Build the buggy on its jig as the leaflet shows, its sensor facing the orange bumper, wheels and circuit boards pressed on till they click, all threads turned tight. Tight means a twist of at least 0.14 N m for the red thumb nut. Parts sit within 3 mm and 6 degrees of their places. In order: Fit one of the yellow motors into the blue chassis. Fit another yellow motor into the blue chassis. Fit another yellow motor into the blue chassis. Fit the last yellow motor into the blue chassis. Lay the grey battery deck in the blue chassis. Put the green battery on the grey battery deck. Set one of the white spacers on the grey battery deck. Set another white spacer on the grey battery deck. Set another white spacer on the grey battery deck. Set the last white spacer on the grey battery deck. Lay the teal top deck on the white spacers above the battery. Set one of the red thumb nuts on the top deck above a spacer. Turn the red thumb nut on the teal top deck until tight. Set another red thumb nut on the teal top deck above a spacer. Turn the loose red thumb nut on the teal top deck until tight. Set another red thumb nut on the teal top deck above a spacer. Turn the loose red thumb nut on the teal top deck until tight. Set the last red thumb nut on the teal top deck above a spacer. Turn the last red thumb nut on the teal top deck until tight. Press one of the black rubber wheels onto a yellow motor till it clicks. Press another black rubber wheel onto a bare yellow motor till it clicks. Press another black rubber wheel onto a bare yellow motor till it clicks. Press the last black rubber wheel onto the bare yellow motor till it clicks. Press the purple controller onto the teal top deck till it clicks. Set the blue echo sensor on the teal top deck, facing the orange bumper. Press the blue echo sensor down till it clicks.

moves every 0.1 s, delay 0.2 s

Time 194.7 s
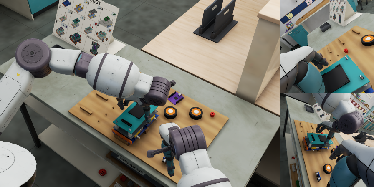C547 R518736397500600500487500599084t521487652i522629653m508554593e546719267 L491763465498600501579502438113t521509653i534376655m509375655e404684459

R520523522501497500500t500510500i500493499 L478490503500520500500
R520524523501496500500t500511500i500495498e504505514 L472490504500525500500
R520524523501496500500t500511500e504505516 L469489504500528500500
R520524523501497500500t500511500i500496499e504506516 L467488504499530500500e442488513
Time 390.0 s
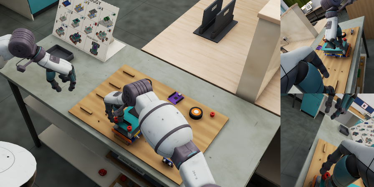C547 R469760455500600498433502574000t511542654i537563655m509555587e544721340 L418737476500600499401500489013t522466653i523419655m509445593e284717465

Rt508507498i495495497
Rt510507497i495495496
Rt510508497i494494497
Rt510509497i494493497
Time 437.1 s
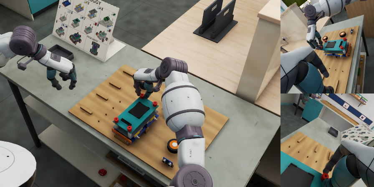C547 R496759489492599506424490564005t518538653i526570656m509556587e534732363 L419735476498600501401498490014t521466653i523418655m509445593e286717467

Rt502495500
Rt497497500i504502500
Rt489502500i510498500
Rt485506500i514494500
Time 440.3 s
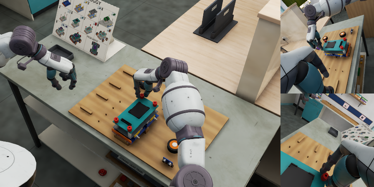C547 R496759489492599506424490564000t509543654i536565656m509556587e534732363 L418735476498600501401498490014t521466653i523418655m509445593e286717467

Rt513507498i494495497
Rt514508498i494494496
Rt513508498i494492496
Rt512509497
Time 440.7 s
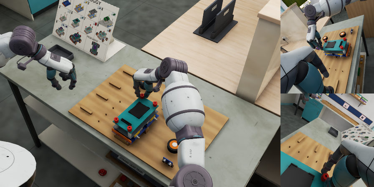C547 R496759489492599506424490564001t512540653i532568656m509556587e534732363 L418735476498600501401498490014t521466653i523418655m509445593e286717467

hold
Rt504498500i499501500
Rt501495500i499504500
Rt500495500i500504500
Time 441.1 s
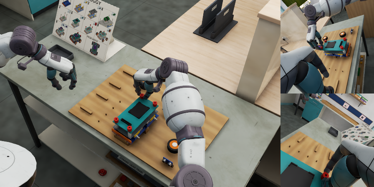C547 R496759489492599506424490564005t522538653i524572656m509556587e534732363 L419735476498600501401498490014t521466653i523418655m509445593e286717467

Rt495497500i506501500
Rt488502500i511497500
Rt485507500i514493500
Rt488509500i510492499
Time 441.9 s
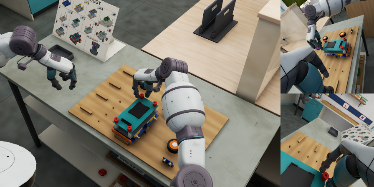C547 R496759489492599506424490564000t507541654i540567655m509556587e534732363 L418735476498600501401498490014t521466653i523418655m509445593e286717467

Rt509504500
Ri495493497
Rt510505498i495493496
Rt511506498i494494496
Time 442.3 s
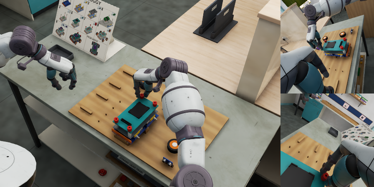C547 R496759489492599506424490564000t511543654i536565656m509556587e534732363 L418735476498600501401498490014t521466653i523418655m509445593e286717467

Rt513507497i495494496
Rt512508497i494492496
Rt512509497
Ri497490497
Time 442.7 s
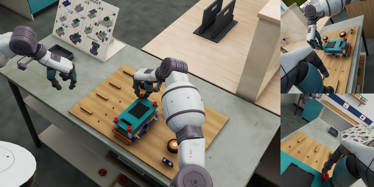C547 R496759489492599506424490564003t514540653i531569656m509556587e534732363 L418735476498600501401498490014t521466653i523418655m509445593e286717467

Rt505499500i498500500
Rt504496500i499503499
Rt502495500i500504499
Rt498497500i503502499
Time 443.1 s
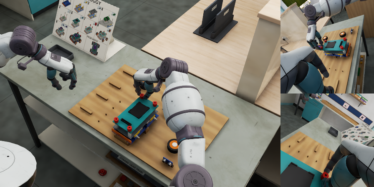C547 R496759489492599506424490564006t521537653i524572656m509556587e534732363 L419735476498600501401498490014t521466653i523418655m509445593e286717467

Rt490501500i509499500
Rt485506500i513495500
Rt486509500i513492500
Rt493509500i506492500
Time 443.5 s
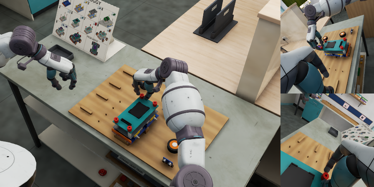C547 R496759489492599506424490564011t517534653i530574655m509556587e534732363 L418735476498600501401498490014t521466653i523418655m509445593e286717467

Rt502509500i499491499
Rt508510499i494489497
Rt509509499i493489497
Rt509505500i495492498
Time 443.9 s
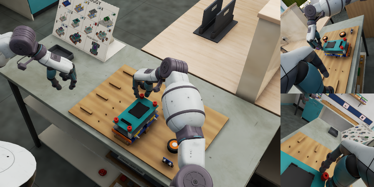C547 R496759489492599506424490564000t507543654i539566655m509556587e534732363 L418735476498600501401498490014t521466653i523418655m509445593e286717467

Rt510504499i495493497
Rt510505499i495493497
Rt511506498i495494496
Rt511507498i494494497
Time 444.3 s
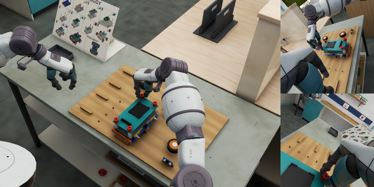C547 R496759489492599506424490564000t511543654i536565656m509556587e534732363 L418735476498600501401498490014t521466653i523418655m509445593e286717467

Rt512509497i494494496
Rt512509497i495492496
Ri497490496
hold
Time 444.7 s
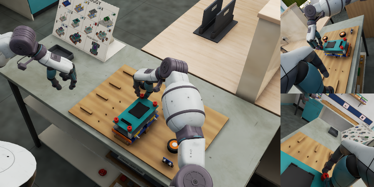C547 R496759489492599506424490564004t516539654i529570656m509556587e534732363 L419735476498600501401498490014t521466653i523418655m509445593e286717467

Rt503497500i498502500
Rt503495500i499505500
Rt500496500i501504500
Rt494499500i507501500
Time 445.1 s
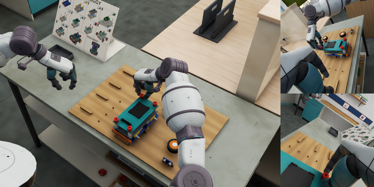C547 R496759489492599506424490564008t522536653i524572656m509556587e534732363 L419735476498600501401498490014t521466653i523418655m509445593e286717467

Rt487503500i512497500
Rt485508500i514493500
Rt490509500i509492500
Rt498509500i502491499
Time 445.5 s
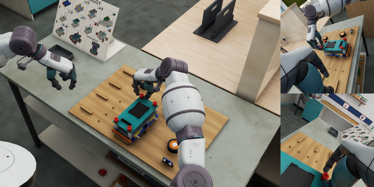C547 R496759489492599506424490564011t516534654i531574656m509556587e534732363 L418735476498600501401498490014t521466653i523418655m509445593e286717467

Rt506510499i495489497
Rt509510499i493489497
Rt509505500i494492498
Rt509505499i495493497
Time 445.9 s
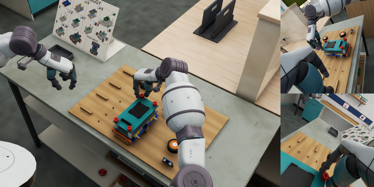C547 R496759489492599506424490564000t508544654i538565655m509556587e534732363 L418735476498600501401498490014t521466653i523418655m509445593e286717467

Rt510505499
Rt511505498i495493496
Rt512506498i494493496
R500500500t513506498i494493496
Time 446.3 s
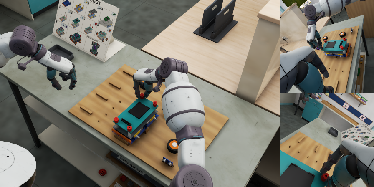C547 R496759489492599506424490564000t510543653i535566656m509556587e534732363 L418735476498600501401498490014t521466653i523418655m509445593e286717467

Rt513508498i495491496
Rt512509498i496490497
hold
Rt504498500i497500500
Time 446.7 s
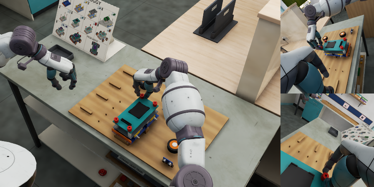C547 R496759489492599506424490564004t517539653i528571656m509556587e534732363 L418735476498600501401498490014t521466653i523418655m509445593e286717467

Rt502495499i498503499
Ri500504499
Rt496497500i504502499
Rt489501500i510499500
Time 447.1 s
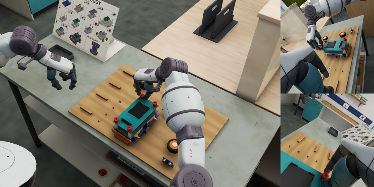C547 R496759489492599506424490564010t522535653i524573656m509556587e534732363 L418735476498600501401498490014t521466653i523418655m509445593e286717467

Rt485506500i514494500
Rt487509500i512492500
Rt495509500i505492499
Rt504510500i498490499
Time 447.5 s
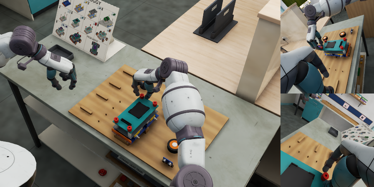C547 R496759489492599506424490564009t513535653i534573656m509556587e534732363 L418735476498600501401498490014t521466653i523418655m509445593e286717467

Rt509511499i494489497
Rt510506500i494492498
hold
Rt510505499i496495497
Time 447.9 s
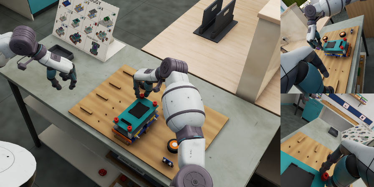C547 R496759489492599506424490564000t509544654i537563655m509556587e534732363 L418735476498600501401498490014t521466653i523418655m509445593e286717467

Rt511506499i496495497
Rt512506498i495495497
Rt512507498i494495497
Rt513508497i494495496
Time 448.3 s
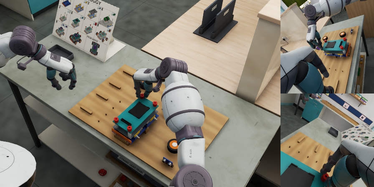C547 R496759489492599506424490564000t511541654i535564655m509556587e534732363 L418735476498600501401498490014t521466653i523418655m509445593e286717467

Rt513510497i495494496
Rt512511497
Rt506500500i497501499
Rt504497500i499502500
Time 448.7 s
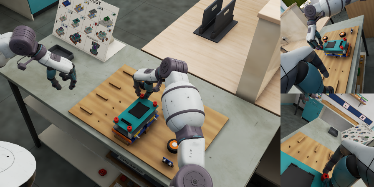C547 R496759489492599506424490564005t517538653i527570656m509556587e534732363 L418735476498600501401498490014t521466653i523418655m509445593e286717467

Rt502495500i499504500
Rt499497500i502503500
Rt492500500i508500500
Rt487505500i513496500
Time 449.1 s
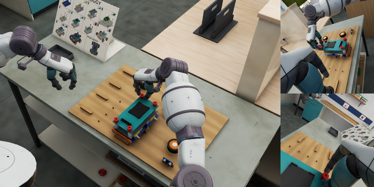C547 R496759489492599506424490564010t522535653i524574656m509556587e534732363 L418735476498600501401498490014t521466653i523418655m509445593e286717467

Rt486508500i514492500
Rt492509500i508492499
Rt500509500i500491499
Rt507510499i494489497
